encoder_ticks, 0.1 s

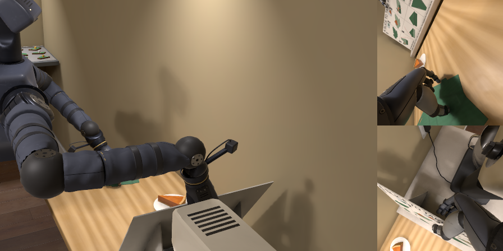R joints 49 94 -50 99 -83 69 -81, 472 -488 289, 29 68 -67, 16 -73 -67, 29, tips 15 22 124, 20 64 126, 4 67 125, -12 67 122, -28 66 110. L joints 37 60 -82 115 -143 26 162, 405 167 15, 37 6 -93, -17 99 0, 43, tips 12 -6 124, 15 -85 125, 6 -44 67, -10 -40 60, -21 -40 54. Torso joints 836. Camera 0 -1330 926, 40 83 -39, 91 -41 6
2609,3115,1478,3171,1102,2832,1124,29,15,22,124,20,64,126,4,67,125,-12,67,122,-28,66,110,2470,2729,1110,3352,418,2346,3894,43,12,-6,124,15,-85,125,6,-44,67,-10,-40,60,-21,-40,54,836

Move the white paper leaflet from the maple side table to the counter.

2610,3115,1480,3171,1102,2835,1124,35,15,22,124,21,72,126,4,71,125,-12,71,122,-28,73,109,2377,2694,1201,3379,346,2409,3929,50,16,-2,124,15,-91,126,6,-44,73,-10,-40,64,-21,-39,58,836
